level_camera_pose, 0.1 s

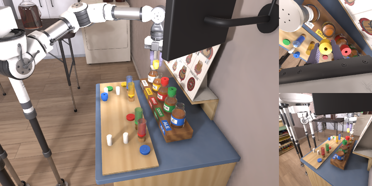R 85 398 858, 0 100 -1, 93 0 -36, 31. Base. Camera 606, 0 56 83, 100 -1 0
R521599465500600499593500464031 B500500500

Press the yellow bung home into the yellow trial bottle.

R526603465501600500595500469029
